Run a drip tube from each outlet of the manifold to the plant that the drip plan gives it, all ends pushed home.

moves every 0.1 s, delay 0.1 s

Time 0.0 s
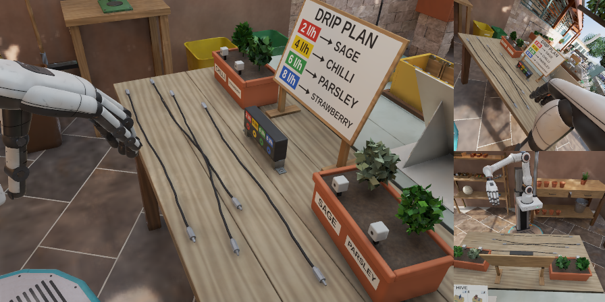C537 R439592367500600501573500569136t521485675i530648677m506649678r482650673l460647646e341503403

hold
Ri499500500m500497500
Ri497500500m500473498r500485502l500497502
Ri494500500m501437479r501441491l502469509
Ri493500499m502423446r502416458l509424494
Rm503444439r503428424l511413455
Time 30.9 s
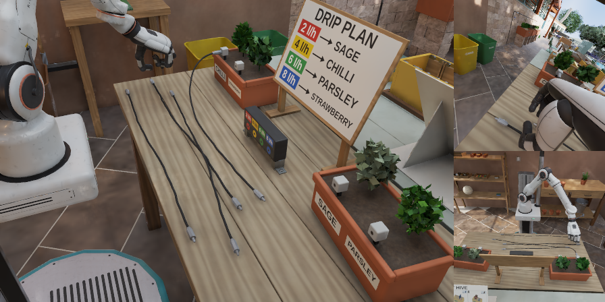C537 R434656584493599515592500540012t524543654i525590657m509561605r486557593l470556585e397523482

R490529508501499500500
R493523506
R497512503
hold
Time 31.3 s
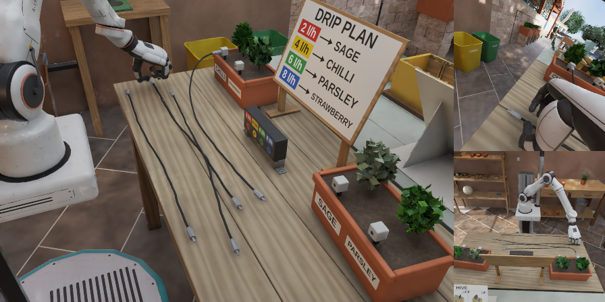C537 R431666587493599515591500541012t524543654i525590657m509561605r486557593l470556585e397528488

hold
hold
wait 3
R501499499
hold
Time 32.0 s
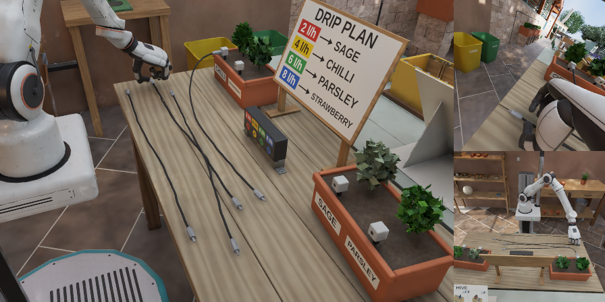C537 R431666587493598516591500541012t524543654i525590657m509561605r486557593l470556585e397529488

hold
hold
R496505507500501500500
R493511514
R494515513
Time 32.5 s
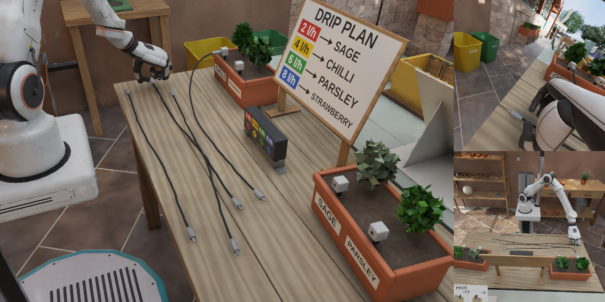C537 R430668589493598516592500540012t524543654i525590657m509561605r486557593l470556585e396532491

R497515507
R499510502501501500500
hold
hold
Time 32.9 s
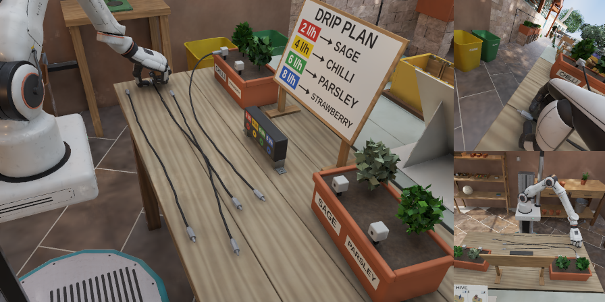C537 R429673593493598516592500539012t524543654i525590656m509561605r486557593l470556585e396535494

Rt500502500i500498500
Rt500504500i500495500
hold
Rt500504500i501495500
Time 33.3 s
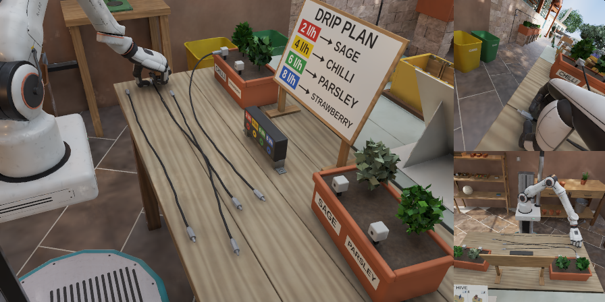C537 R429673593493598516592500539009t525544654i525588656m509561605r486557593l470556585e396535494

Ri501495500
hold
Rt500502500i500496500
Rt500503501i500496501
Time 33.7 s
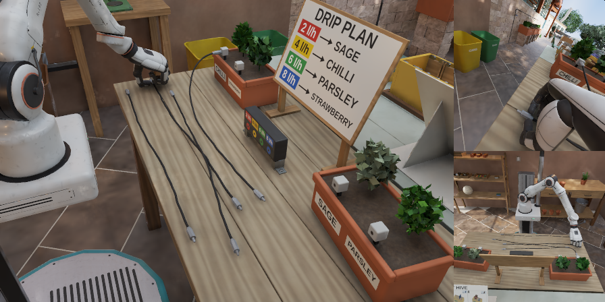C537 R429673592493598516592500539002t525548654i526582656m509561605r486557593l470556585e396535494

Rt500500499i500499500
Rt501504498i501495497m500500497r500501497l500500497
Rt501508496i502492495m500499495r500500496l501500496
Rt501510496i502491495r500500496l501501496
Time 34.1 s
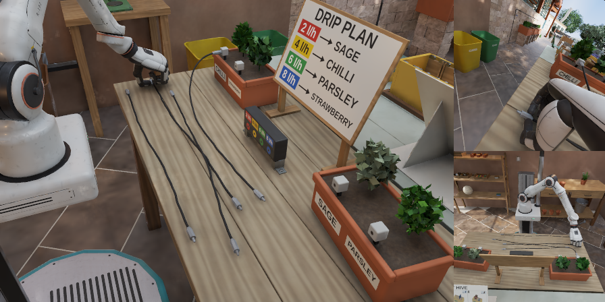C537 R429673592493598516592500539001t525548654i526581656m509561605r486557593l470556584e396535494

Rt501511496i502490495m500500495r500500496l501501496
Rm500500495r500500496l501501496
Rr500501496
Rm500500496r500501496l500501497
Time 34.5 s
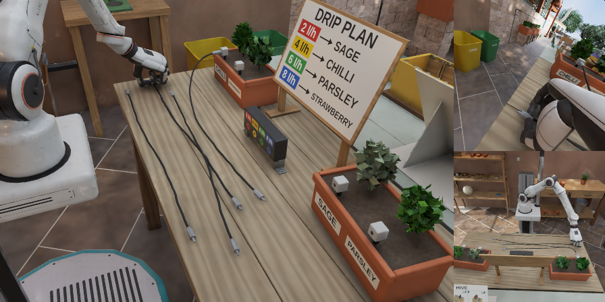C537 R429673592493598516592500539000t525550653i527580656m509561598r486557587l470557579e396535494

Rm500500496r500501496l500501497
R500497499
R500489499m500501496r499501497l500501497
R501479498500501500500
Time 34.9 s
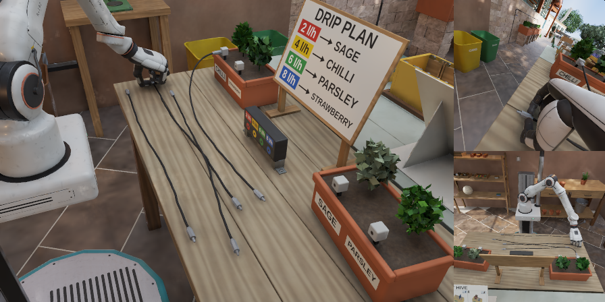C537 R429673592493598516592500539000t525550654i527580656m509561593r486558583l470558575e396535494

R506467494500505500500
R512459490500510500500m500502498r500502498l500501499
R518456486500514500500
R522459483499518500500
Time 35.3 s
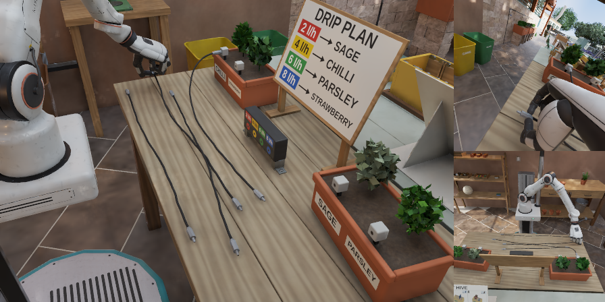C537 R433658590495598518596499529000t524550654i527580656m509563590r486559580l469559573e396526486

R527467479499522500500
R530477477499524500500
R533485476499526500500
R533491476499526500500
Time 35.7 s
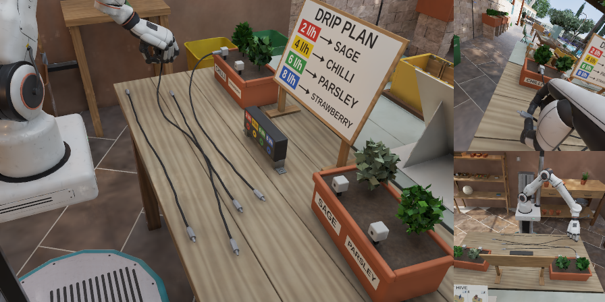C537 R443646582500598518600500501000t525550654i527580656m509564589r486560579l469560572e397523482

R533496476499526500500
R532496476499526500500
R533495476499526500500
R533495476499526500500
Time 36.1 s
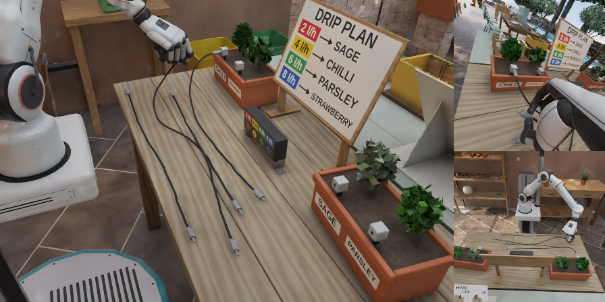C537 R459642571507598517591501459000t525550654i527580656m509564589r486560579l469560572e402526484

R533495476499526500500
R532495476499526499500
R532495477499526499500
R532496477499525500500
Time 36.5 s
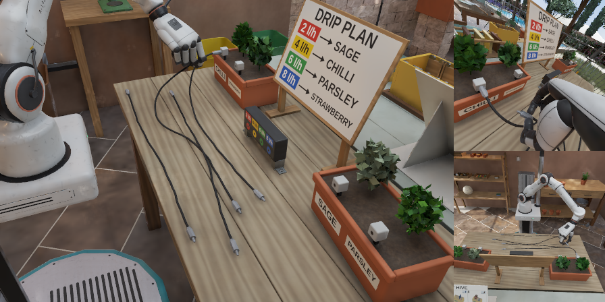C537 R472640562512598513572501430000t525550654i527580656m509564589r486560579l469560572e407529486

R533497478499524500500
R530498481500521500500
R526502488500515499500
R521505495499509499500
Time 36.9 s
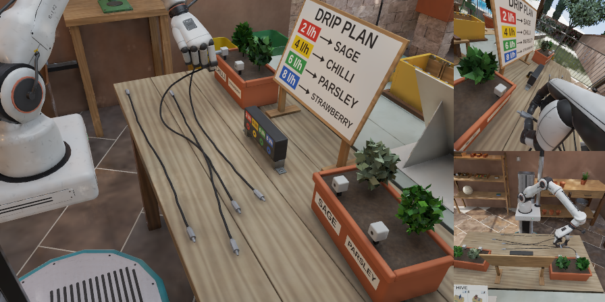C537 R487639552515598508541501409000t525550654i527580656m509564589r486560579l469560572e418537490

R512505499
hold
hold
hold
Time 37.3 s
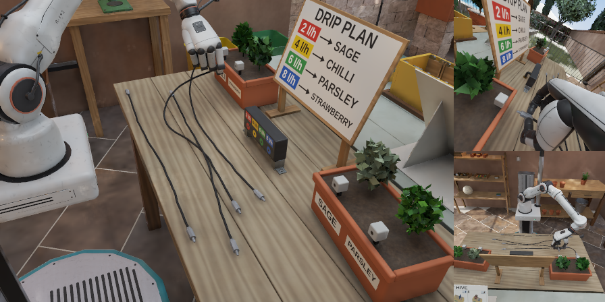C537 R491641552516599506536500407000t525550654i527580656m509564589r486560579l469560572e420541491

hold
hold
hold
hold
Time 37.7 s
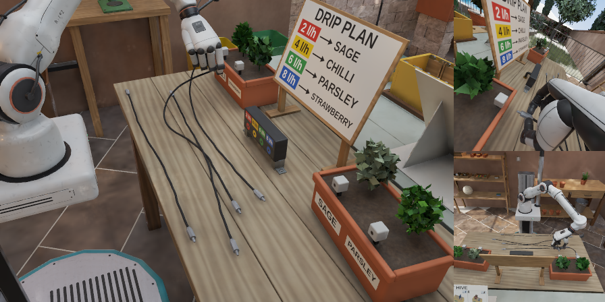C537 R491641552517598506536500407000t525550654i527580656m509564589r486560579l469560572e420541491

hold
hold
R505498500500502501500
R511498502500505501500t503510496i501491496r499501500
R514499503500506501500
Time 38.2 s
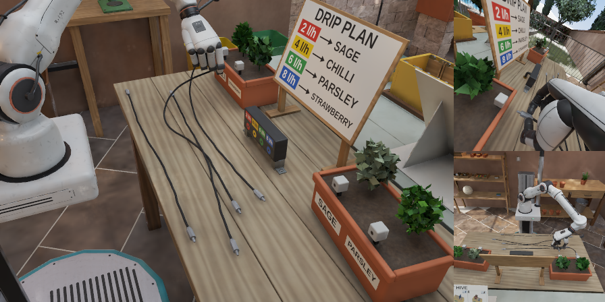C537 R492641552516599506535500406000t524550654i527580656m509564589r486560579l469560572e421542492

R512499503500505501500
R510498502
R508499501
R507499501500500500500
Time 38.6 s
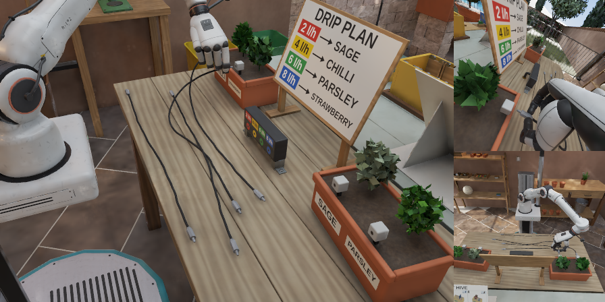C537 R498641554515599504528500404000t526550654i526580656m509564589r485561580l469560572e426550495

R506499501
R504499501
R503499500
hold
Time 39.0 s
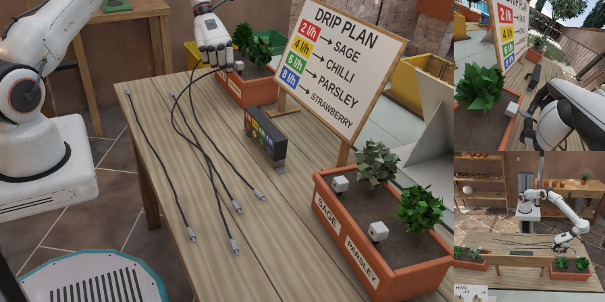C537 R500641555514599504528500404000t526550654i526580656m509564589r485561580l469560572e427552495

hold
hold
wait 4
R503498500t502512495i502488494
R504498500t503519491i504481489m500500501
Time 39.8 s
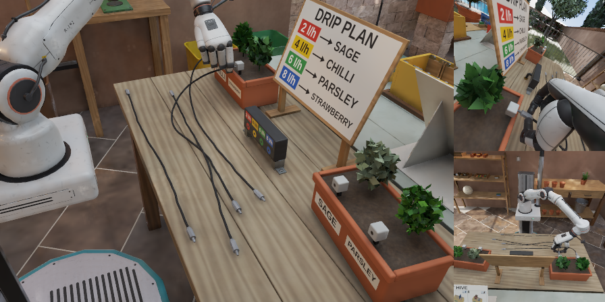C537 R500641555515599504528500404000t525550654i526580656m509564589r485561580l469560572e427552496

R504498500t503521490i504480488
Ri505479488
R504499500t504521490
R503500499m500500499
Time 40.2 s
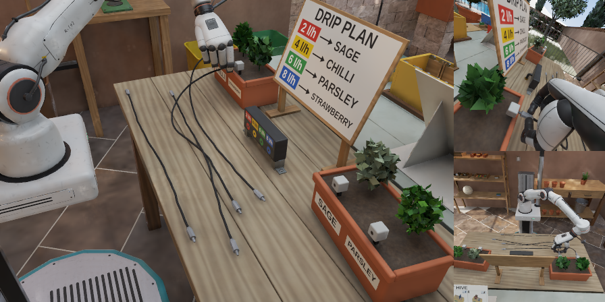C537 R501641555515599504528500404000t524552653i526580656m509564590r485561580l469560572e427553496

R505498500502500501500
R507498501504500502500
R508498501505501502500
R508498502506500501500
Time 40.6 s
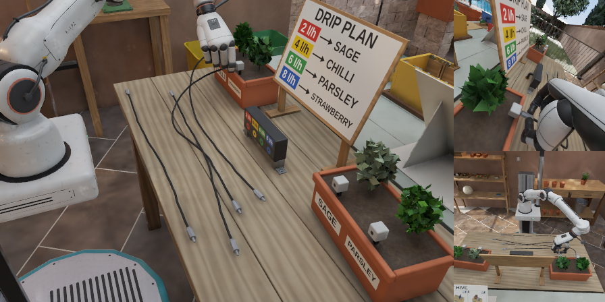C537 R502641556513599507528503404000t523552654i526580656m509564589r485561580l469560572e428553495

R509498501506500501500
R507498499505500502500
R507498499505499502500
R506498500505499502500
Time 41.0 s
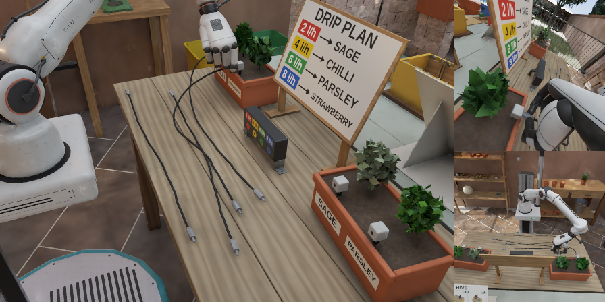C537 R503641556511598515527511404000t523552654i526580656m509564589r485561580l469560572e429549492

hold
hold
R501499499
R497499497
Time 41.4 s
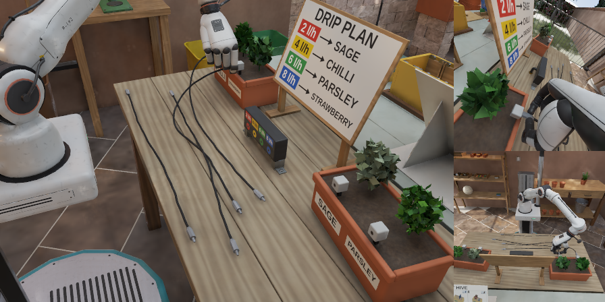C537 R503641556510598518527515405000t522552654i526580656m509564589r485561580l469560572e429547491

Rt504521489
hold
hold
Rt502511495i502489494
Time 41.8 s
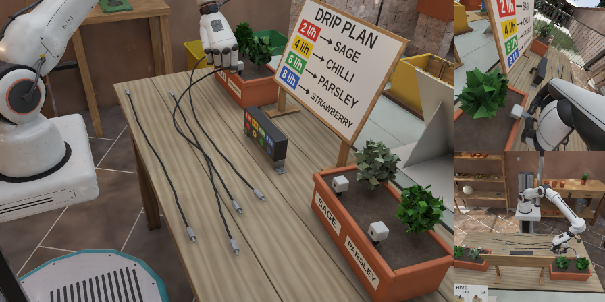C537 R503641556510598518527515405000t523552654i526579656m509564589r485561580l469560572e429546491

Rt501500500i500499500
Rt500499500i500501500
Rt500499500i500502500
Rt500499499i500502499
Rt500498499i500502499
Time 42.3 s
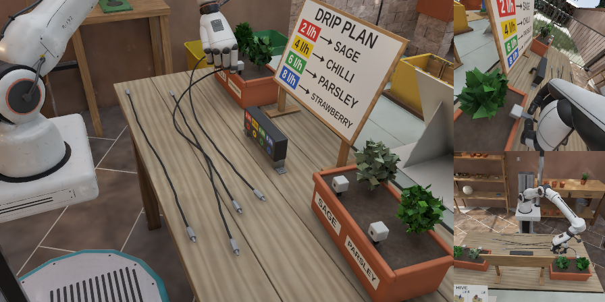C537 R503640556510598518527515405003t524549654i526582657m509564589r485561580l469560572e429546490

Rt500492501i498509500m500499506r500499502l501497503
Rt501491501i499508500m500499508r501497509l500498504
R499498499t501495500m500499508r500499507l501497508
Rt501500500m499500509r500499504l501499505
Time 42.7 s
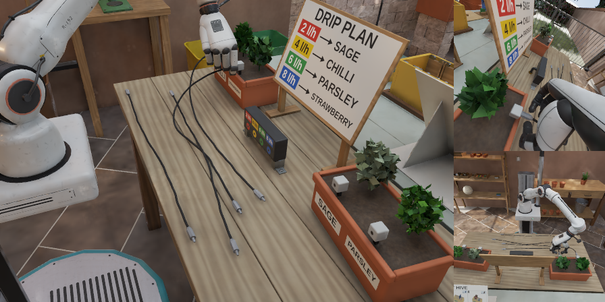C537 R503641556509598518527515405014t524541655i525590656m509563595r486558585l469557576e428546490

Rt500502500m499500508r500500503
Rm500499507l501500502
R499494497m500500503r500500503l501500502
R498485495m500500502r500500503l500500502
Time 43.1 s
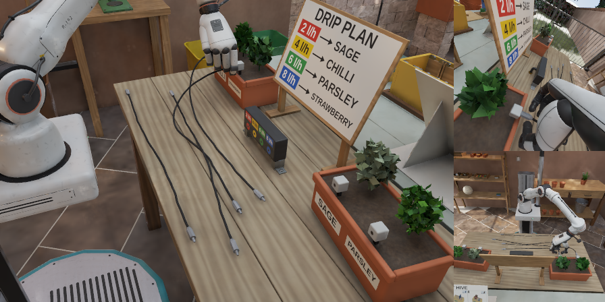C537 R502640556509598518527515405012t524542655i525591656m509562605r486558590l470556581e428545490

R497480485500504500500r500500503l500500503
R497482470499510500500
R498491455499515500500r500499502
R498499445498519500500
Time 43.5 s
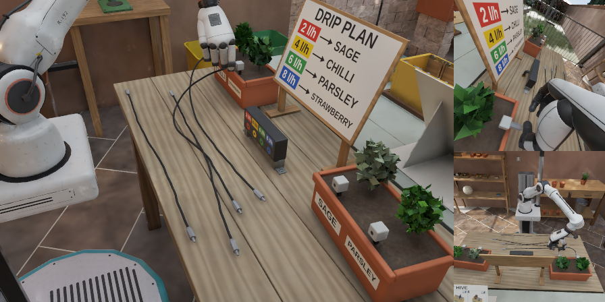C537 R501634547512598517518515403012t524542655i525591656m509562605r486558592l469556584e427540486

R499503439497522500500r500499501l501499501
R499504437497524500500
R499505438497523501500
R499505438496523501500
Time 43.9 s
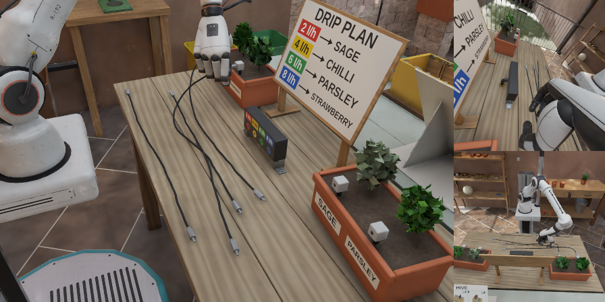C537 R501635521517598510486513402012t524542655i525591656m509562605r486557594l470555585e428530476

R500505437496523501500
R500505438496523502500
R500505438496523502500
R501505438497523502500
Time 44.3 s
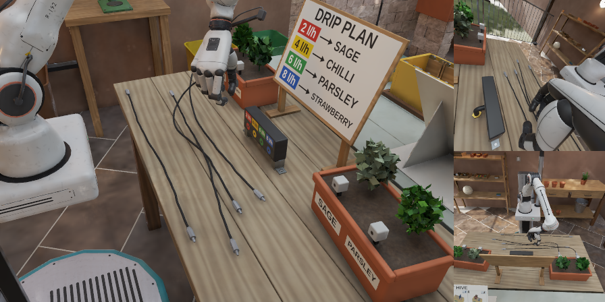C537 R501638491517598499450508414012t524542655i525591656m509562605r486557594l470555585e432524464

R501505438497523502500
R501505437497523502500
R500505437497523502500
R500505437497523502500
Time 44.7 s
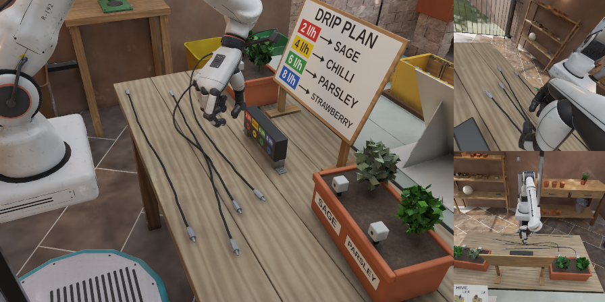C537 R500640464513599491424504435012t524542655i525591656m509562605r486557594l470555585e437522453

R501509442497521502500
R501517447498518502500
R501525455498513501500
R500530464498508501500
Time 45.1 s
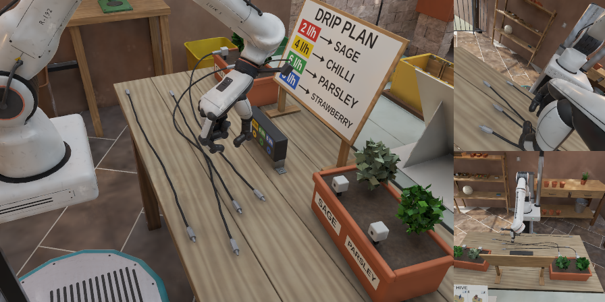C537 R500646443508599486410501457012t524542655i525591656m509562605r486557594l470555585e442524446

R500533473499505501500
R500534479
R500531484
R499525488
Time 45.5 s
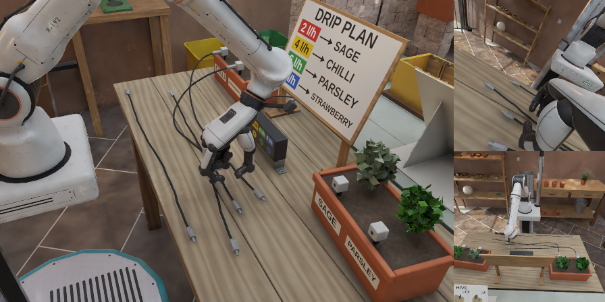C537 R500661432505599485407499463012t524542655i525591656m509562605r486557594l470555585e450530441

R499516492500500499500
R500506497
R500500500
hold
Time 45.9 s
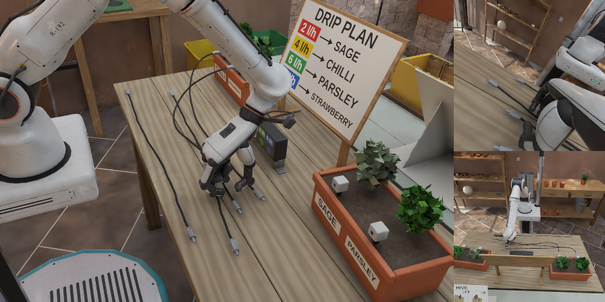C537 R501667430506599485407500462012t524542655i525591656m509562605r486557594l470555585e453533441

hold
R503504492
R507509484
R506514485499500500500
R503515490
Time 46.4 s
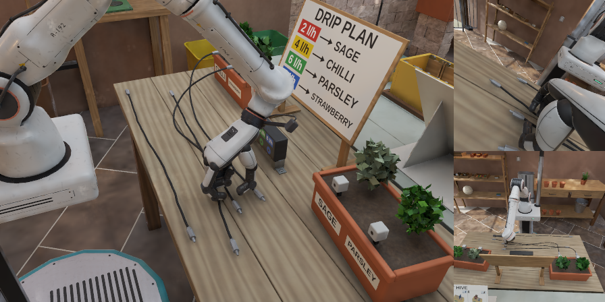C537 R502669426506599485407500462012t524542655i525591656m509562605r486557594l470555585e455534439

R501509496
hold
hold
Rt500504500i500496500
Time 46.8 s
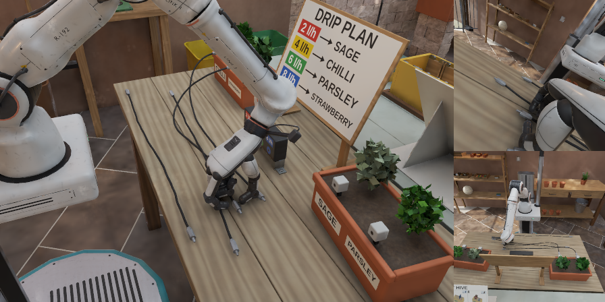C537 R503673424506598484407499463012t524543655i525591656m509562605r486557594l470555585e457537439

hold
Rt500504500
Rt500503500i500499500
Ri500501500
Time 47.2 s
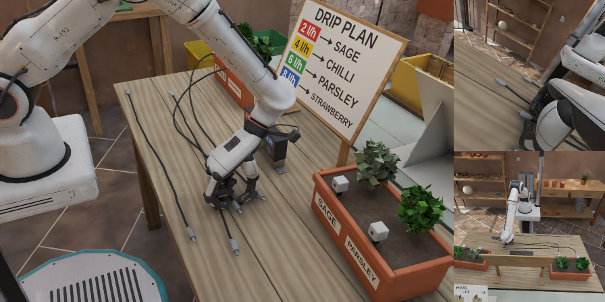C537 R503673424506598483407499463008t524546655i525590657m509562605r486557594l470555585e457537439

Rt500502500i500501500
Rt500502500i500499500
Rt500503500i500500501
Ri499500500
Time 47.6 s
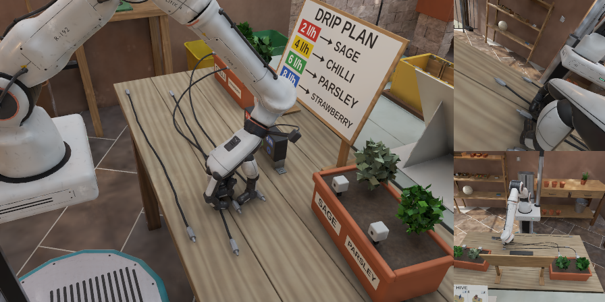C537 R503673424506598483407499463006t524549655i525591656m509562606r486557594l470555585e457537439

Rt500502500i499500500
Rt500502500i500500499
Rt500502500i500499500
Rt500502500i500500501
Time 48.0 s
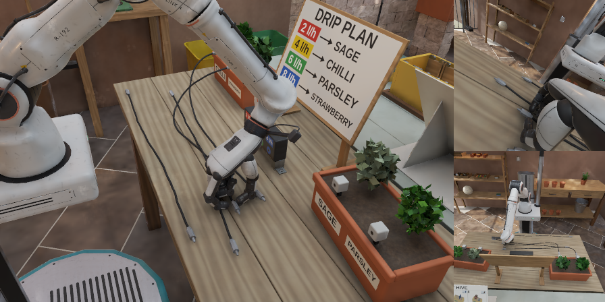C537 R503673424506598483407499462003t525552655i525591656m509562606r486557594l470555585e457537439

Rt500502500i500500501
hold
Rt500502500
Rt500502500
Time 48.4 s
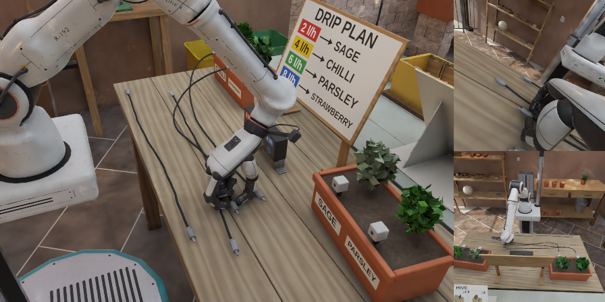C537 R503673424506598483407499462001t525554655i525591657m509562606r486557594l470555585e457537439

hold
Rt500502500
Rt500502500
hold
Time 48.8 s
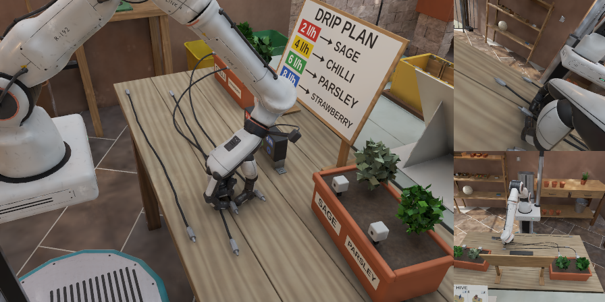C537 R503673424506598483407499463000t525556655i525591657m509562606r486557594l470555585e457537439

Rt500502500
hold
Rt500498500
Rt500502498i501495498m500500498r500500499l500501498
Rt500506496i501491497m500499495r500500496l501500496
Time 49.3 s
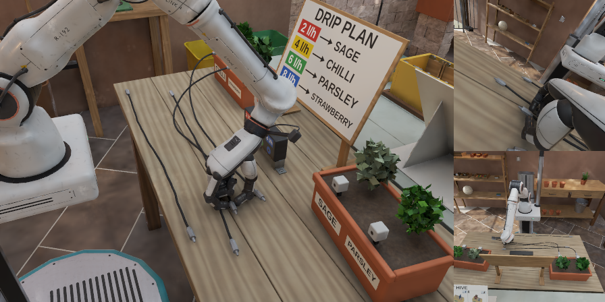C537 R503673424506598483407499463000t525556655i525590656m509562605r486557594l470555585e457537439

Rt501510494i502489495l501501496
Rt501509495m500500495r500500496l501501496
Rm500500495r500500496l501501496
Rr500500496
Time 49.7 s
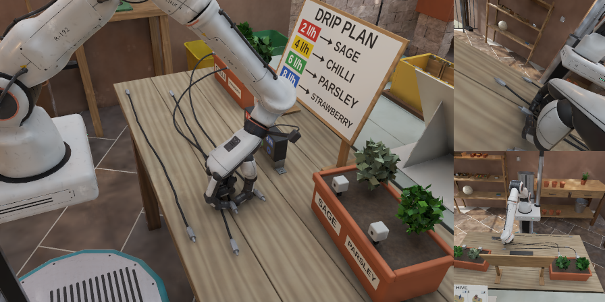C537 R503673424506598483407499462000t525558653i525588655m509561599r486557589l470556580e457537439

Ri501491497m500500496r500501496l500501497
Rm500500496r500501496l500501497
hold
Rm500500496r499501496l500501497
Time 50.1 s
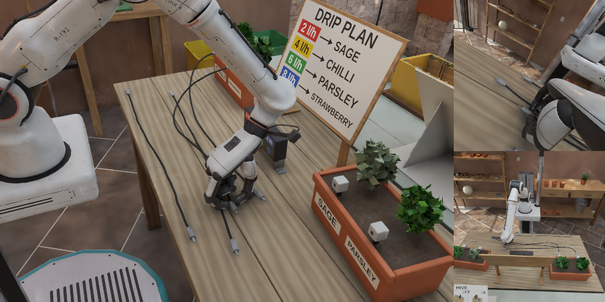C537 R503673424506598483407499462000t525558653i525588655m509561593r486557584l470558575e457537439

hold
R500498500m500501497r499501497l500501498
Rm500502498r500502498l500501498
hold
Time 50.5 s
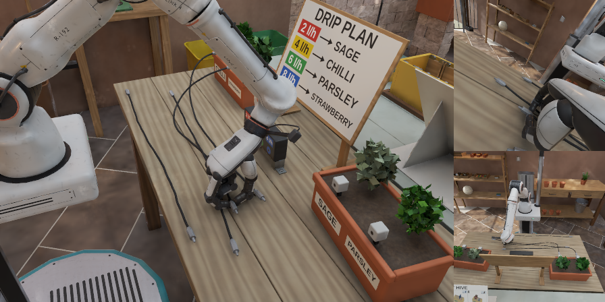C537 R503672424506598484407499462000t525558653i525588656m509562590r486559580l469559573e457537439

hold
Rr499502499
R499499500
hold
hold
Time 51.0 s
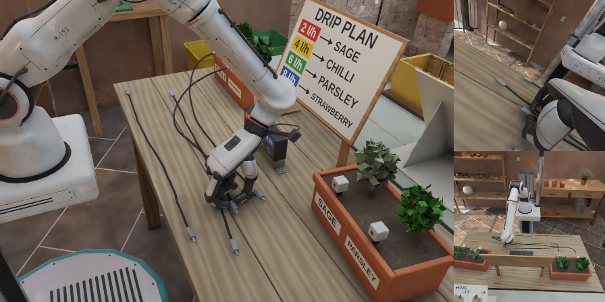C537 R503672424506598484407500462000t525558653i525588656m509563589r485561579l469559572e457537439

hold
hold
R499500500
hold
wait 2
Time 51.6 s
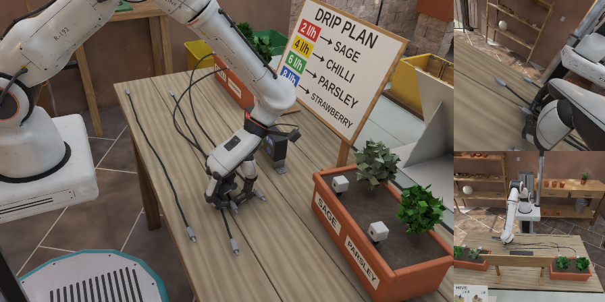C537 R503672424506598484407500462000t525558653i525588656m509563589r485561579l469559572e457537439

R499490500500499499500
R499479502500498499500
R499471506500492500500
R499471510500485501500
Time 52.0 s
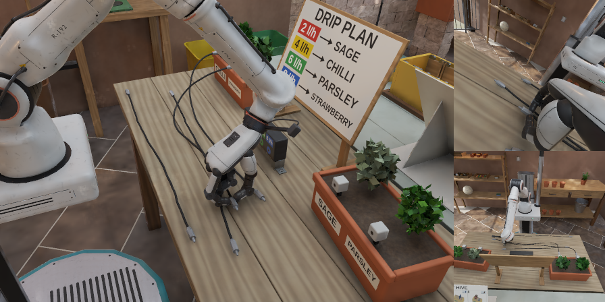C537 R503668424507598484408500461000t525558653i525588656m509563589r485561579l469559572e454534439

R499475514499480501500
R498482516499477501500
R499489517499475501500
R499495517499475501500
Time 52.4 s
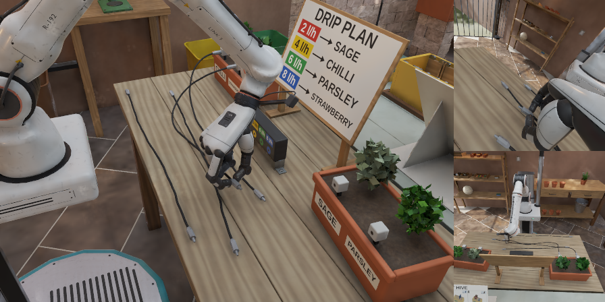C537 R503658430511599486423500436000t525558653i525588656m509563589r485561579l469559572e446526443

R499498517499475500500
R499499516499476500500
R499499516499476500500
R499499516499476500500
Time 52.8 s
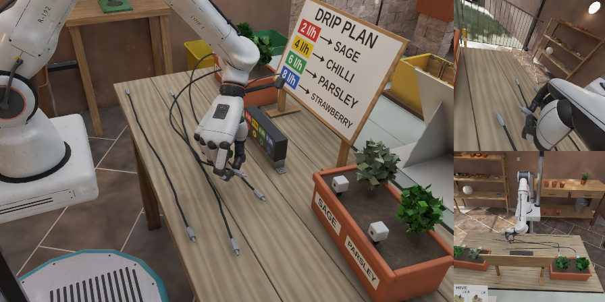C537 R504657438514598490452498412000t525558653i525588656m509563589r485561579l469559572e439522448

R499499517499475500500
R499499516499475500500
R499499516499476499500
R499499516499476499500
